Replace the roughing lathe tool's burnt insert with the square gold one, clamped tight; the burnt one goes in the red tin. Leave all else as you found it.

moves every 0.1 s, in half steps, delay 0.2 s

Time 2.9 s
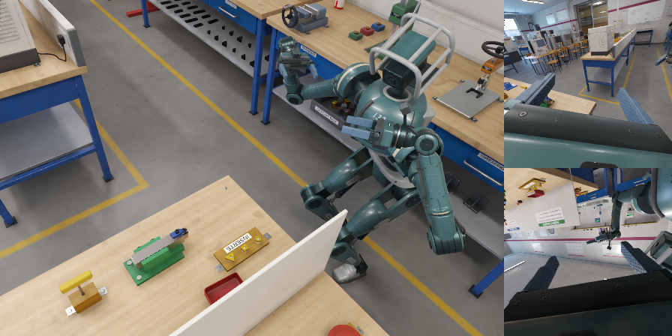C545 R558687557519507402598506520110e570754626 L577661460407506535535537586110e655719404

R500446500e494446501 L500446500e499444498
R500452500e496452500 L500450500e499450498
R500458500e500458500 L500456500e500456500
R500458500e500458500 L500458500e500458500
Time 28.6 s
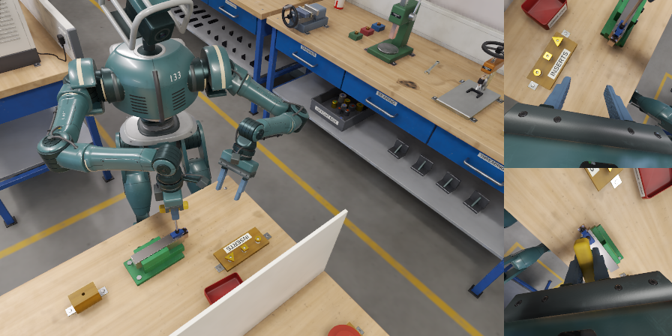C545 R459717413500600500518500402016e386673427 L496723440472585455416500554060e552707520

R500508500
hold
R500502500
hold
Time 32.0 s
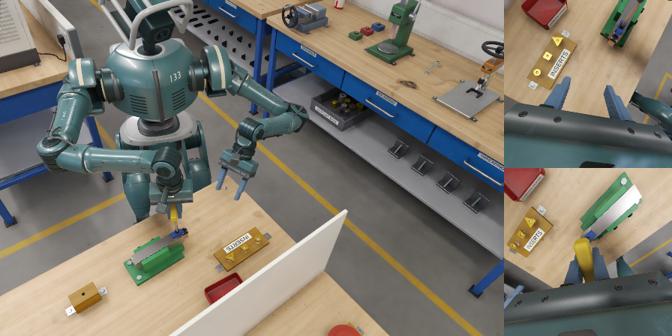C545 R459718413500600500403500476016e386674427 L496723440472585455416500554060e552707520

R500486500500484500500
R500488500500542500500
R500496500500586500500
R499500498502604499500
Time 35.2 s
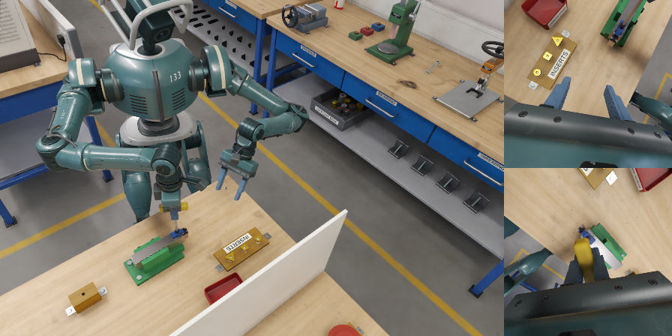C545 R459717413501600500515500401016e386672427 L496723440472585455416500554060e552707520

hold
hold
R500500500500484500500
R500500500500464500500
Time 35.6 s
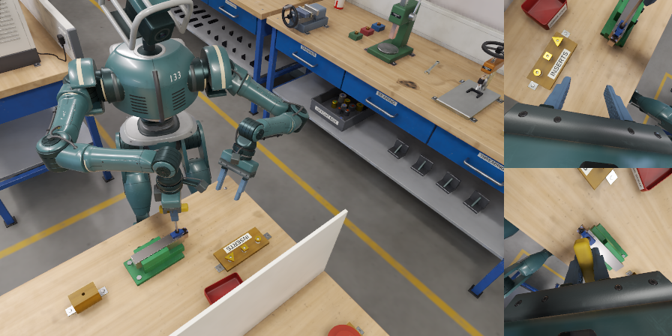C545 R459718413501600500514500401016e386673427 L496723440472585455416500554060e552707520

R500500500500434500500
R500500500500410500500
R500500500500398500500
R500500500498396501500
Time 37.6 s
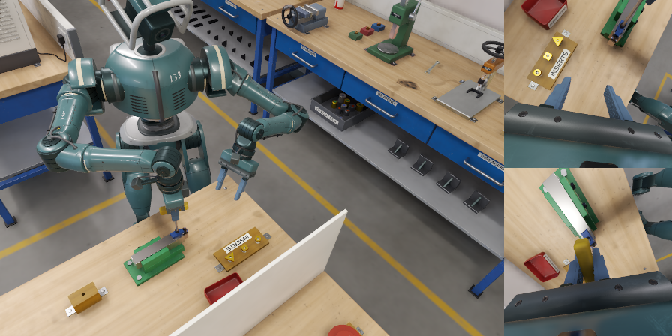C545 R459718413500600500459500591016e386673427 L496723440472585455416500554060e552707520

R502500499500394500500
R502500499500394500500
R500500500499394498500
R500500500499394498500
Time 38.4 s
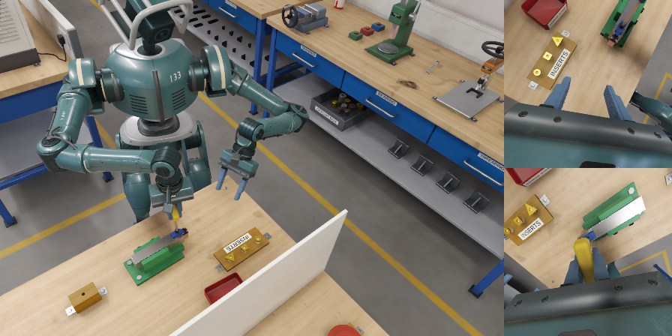C545 R459718413501600500409501458016e386674427 L496723440472585455416500554060e552707520

R500488500500542500500
R500496500500586500500
R500500500500604500500
R499500498500606500500
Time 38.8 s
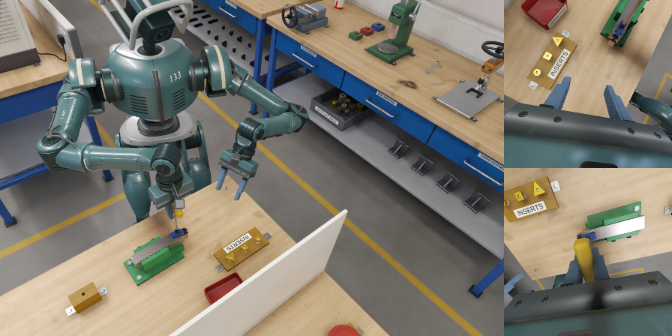C545 R459716413501600500420501439016e386672427 L496723440472585455416500554060e552707520

R497498499502608499500
R498500501502608499500
R500500500500608500500
R500500500500608500500
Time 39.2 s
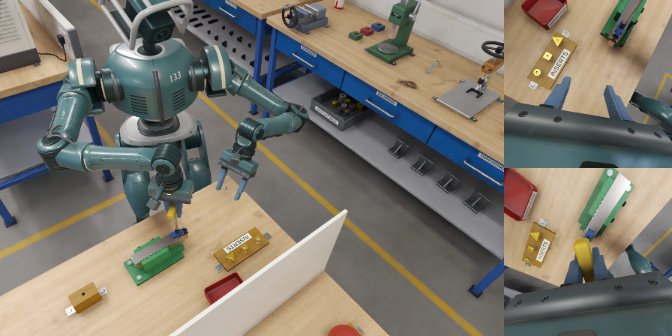C545 R459716413501600500402501522016e386672427 L496723440472585455416500554060e552707520

R500500500500608500500
R498500501500608500500
R500500500500610500500
R500500500502610499500
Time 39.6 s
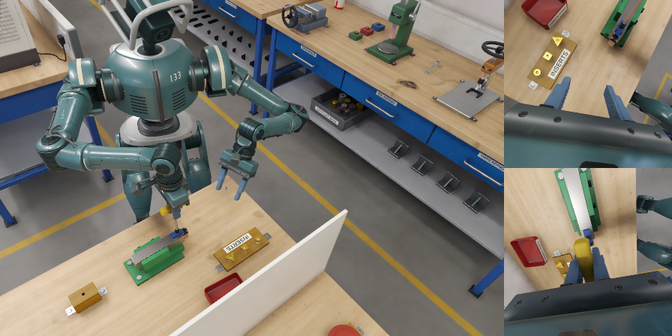C545 R459716413501600500440500580016e386672427 L496723440472585455416500554060e552707520

R500500500502608499500
R500500500500608500500
R501500502500608500500
R501500502500608500500
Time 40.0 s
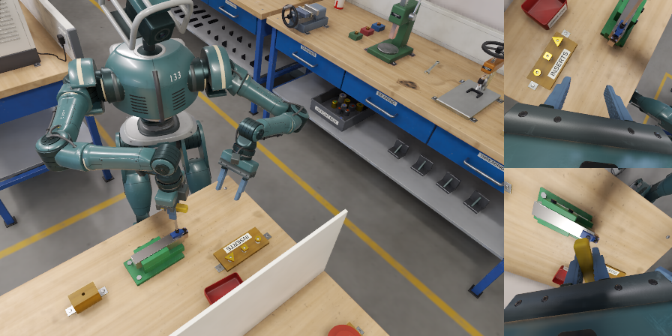C545 R459716413501600500527499596016e386672427 L496723440472585455416500554060e552707520

R500500500500610500500
R500500500500610500500
R500500500502608499500
R501500502502608499500
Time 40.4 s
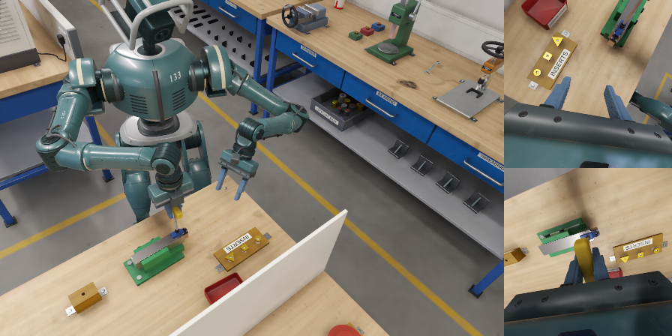C545 R459716413501600500589500546016e386672427 L496723440472585455416500554060e552707520

R500500500500610500500
R500500500501608502500
R500500500502608499500
R502500499502610499500
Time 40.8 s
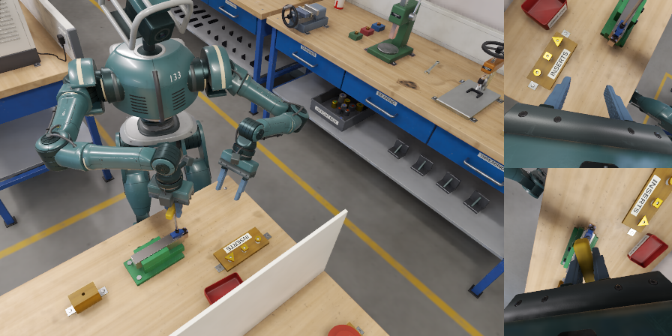C545 R459716413501600500595499467016e386672427 L496723440472585455416500554060e552707520

R500500500500610500500
R500500500501600502500
R500504500500562500500
R500506500500524500500
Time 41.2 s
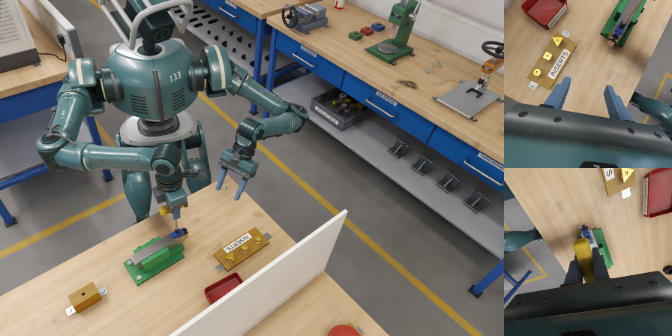C545 R459716413501600500541500409016e386671427 L496723440472585455416500554060e552707520

R500508500
R500508500
R500506500
R500502500
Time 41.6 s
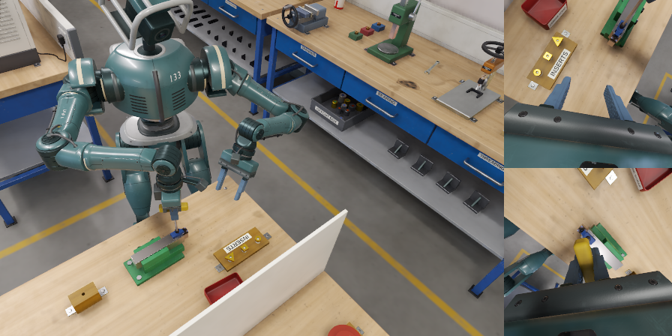C545 R459717413500600500514500401016e386672427 L496723440472585455416500554060e552707520

hold
hold
R500500500500486500500
R500500500500464500500
R500500500500434500500
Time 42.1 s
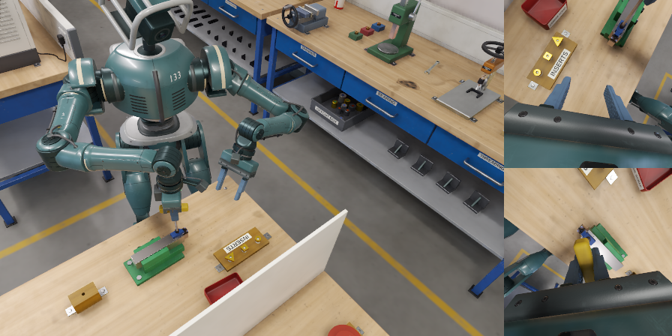C545 R459718413500600500514500401016e386672427 L496723440472585455416500554060e552707520

R500500500500410500500
R500500500500398500500
R498500501500394500500
R498500501500394500500
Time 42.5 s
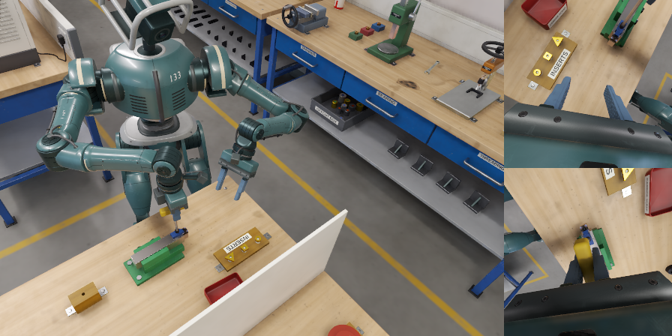C545 R459718413500600500556500417016e386672427 L496723440472585455416500554060e552707520

R498500501500396500500
R500500500500394500500
R500500500500394500500
R500500500500394500500
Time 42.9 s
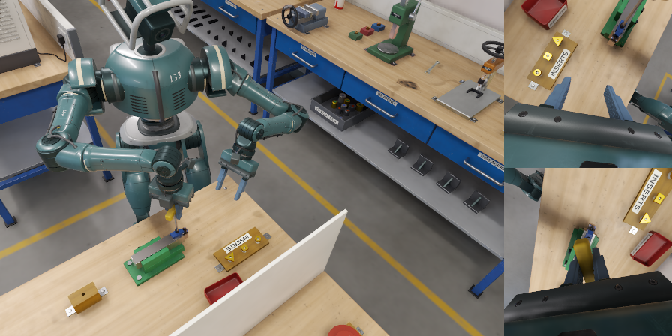C545 R459718413501600500598500482016e386673427 L496723440472585455416500554060e552707520

R500500500500394500500
R500500500499394498500
R500500500499394498500
R499500498500394500500
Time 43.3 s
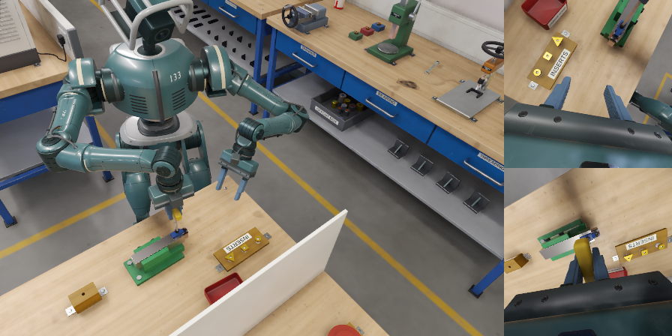C545 R459718413500600500582500557016e386673427 L496723440472585455416500554060e552707520

R500500500500394500500
R500500500500394500500
R500500500499394498500
R500500500500394500500
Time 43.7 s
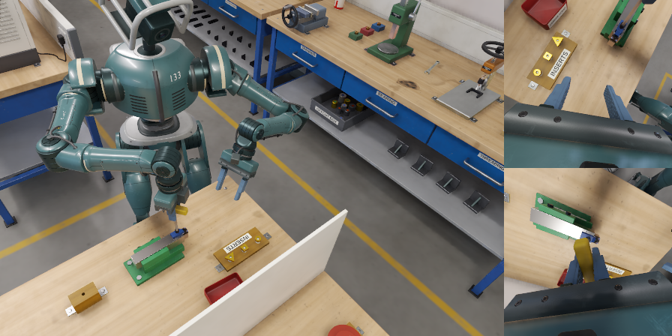C545 R459718413500600500517499599016e386673427 L496723440472585455416500554060e552707520

R502500499500394500500
R502500499500394500500
R502500499500394500500
R500500500499394498500
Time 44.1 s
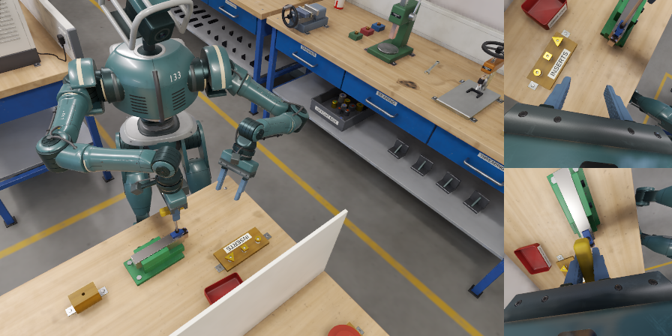C545 R459718413500600500442500581016e386673427 L496723440472585455416500554060e552707520

R500500500499394498500
R500500500500394500500
R502500499498394501500
R503500501498396501500
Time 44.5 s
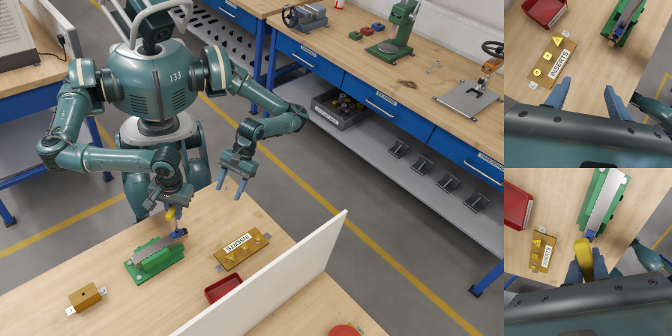C545 R459718413501600500401501516016e386673427 L496723440472585455416500554060e552707520

R501500502498402501500
R500496500500438500500
R500490500500476500500
R500484500
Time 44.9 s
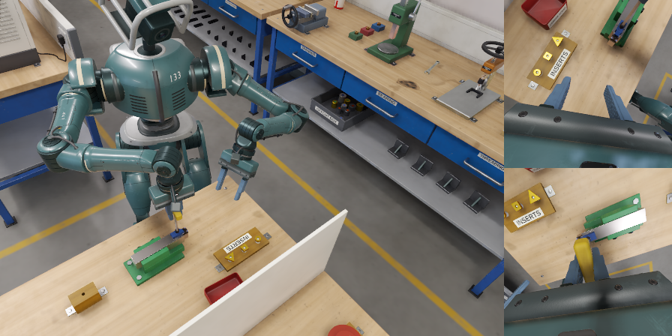C545 R459718413500600500418500443016e386673427 L496723440472585455416500554060e552707520

R500482500
R500488500
hold
hold
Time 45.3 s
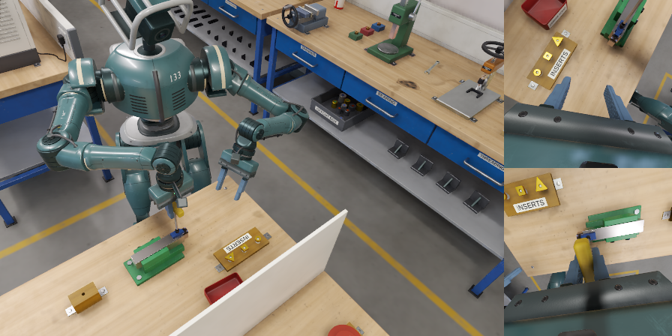C545 R459715413500600500425500434016e386672428 L496723440472585455416500554060e552707520

R492478498499502498500
R476460496496506498500
R445466491492514495500
R419484486487522494500 L496500498500502500472
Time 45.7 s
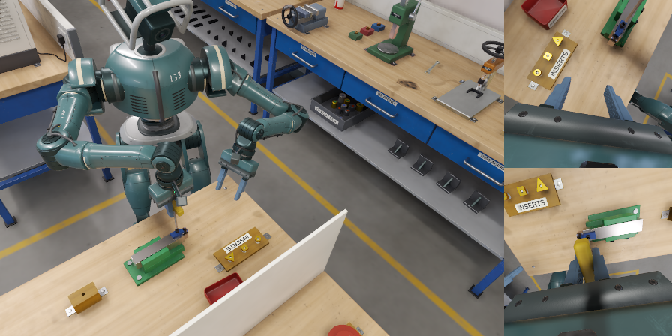C545 R459713413501600500424500435016e386671427 L496723440472585455416500554060e552707520

R405490483483526492500 L481502484500506500500
R404492484483528492500 L462506469502510499500
R402492485485528490500 L449508458502512499500
R402492485485526490500 L444510454502514499500
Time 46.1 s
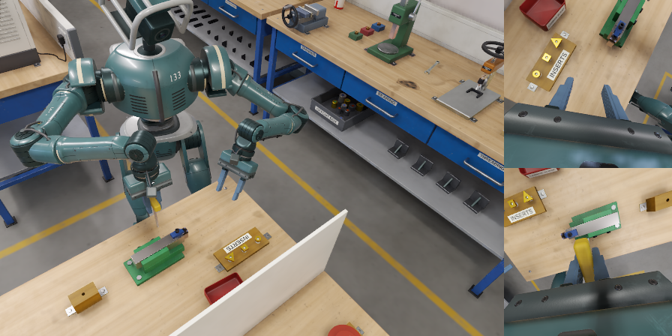C545 R443708410505599490416499446016e368669427 L494724439471585456417500556046e551708518

R402492485483526492500 L441508454501514497500
R404492484484526493500 L441508454499514498500
R402492482483526492500 L443508453500514500500
R404492484483526492500 L443508453500514500500e451506443
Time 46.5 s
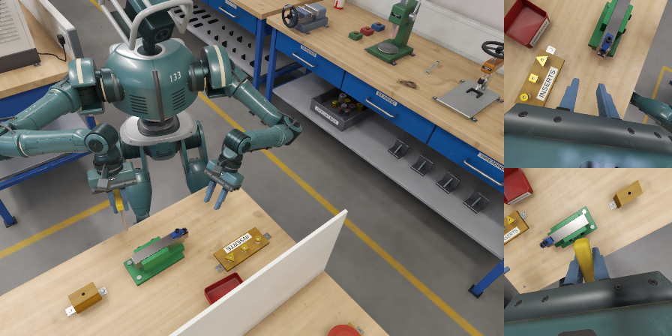C545 R422706407508597476406499465016e345670433 L482726429468586460423500564032e544710504

R405492485486526492500 L443508453502516499500
R409492485486526492500 L444508454502514499500
R429494487487520494500 L453508461500512500500
R451496492492512495500 L463506471500510500500
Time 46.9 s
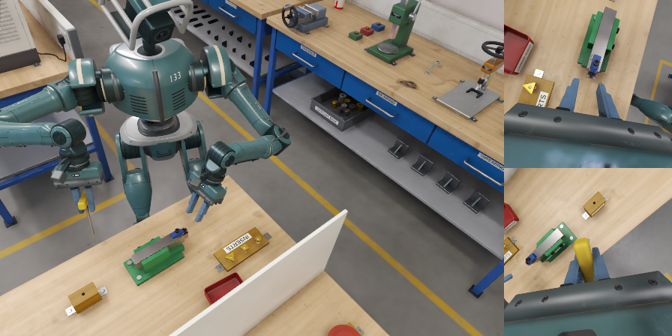C545 R403704404508593464402502482016e326673444 L471727420464586464429500571032e533711491

R476496496496506498500 L481504484
hold
L500500500
hold
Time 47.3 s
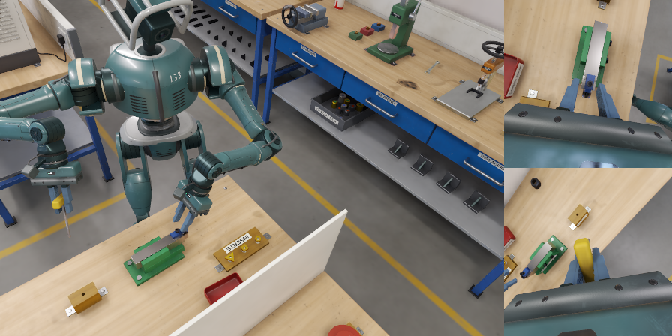C545 R389703402507589455400506494016e318674452 L462729412462587468436500577032e526710484

L500502500
L495514499498500501500
L487528498
L486534499497502499500
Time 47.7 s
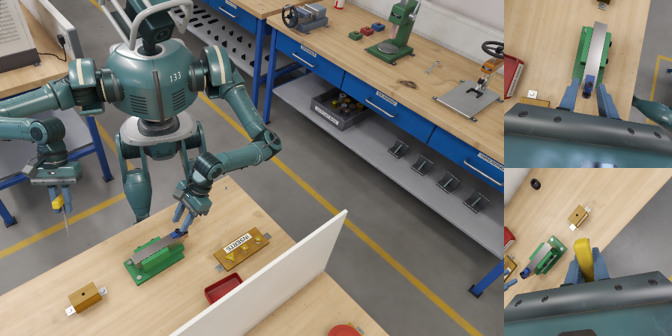C545 R389703402507589455400505494016e318674452 L462729412462587468436500577032e526710484

L488534500
L493530500
L497522499
L500512500
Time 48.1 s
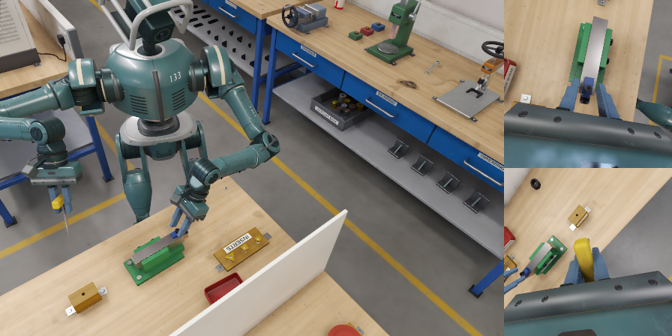C545 R389703402507589455400505494016e318674452 L459736412462586467437501577032e525713485

hold
hold
L502500499500500500494
hold
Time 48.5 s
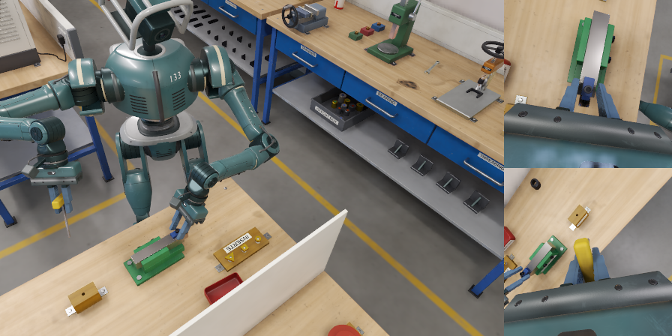C545 R389703402507589455400505494016e318674452 L459739412462586467437501577032e525714486

L500500500
L500500500500500500494
hold
L500500500500500500494
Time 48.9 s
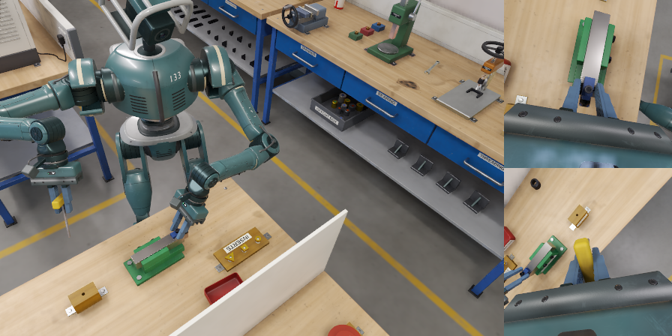C545 R389703402507589455400505494016e318674452 L459739412462586467437501577026e525714486

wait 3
L500500500500500500494
hold
hold
L500498500
L500494500
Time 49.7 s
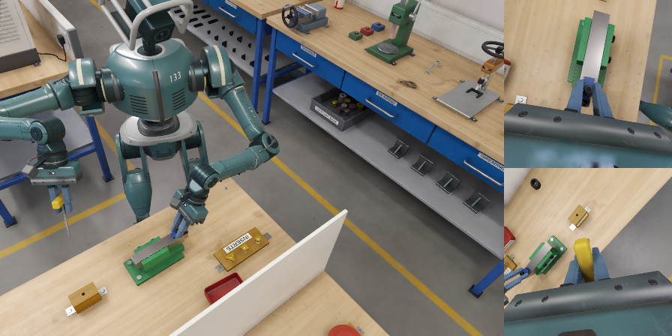C545 R389703402507589455400505494016e318674452 L459739412462586467437501577017e525714486

L500488500
L500488500
L500490500
hold
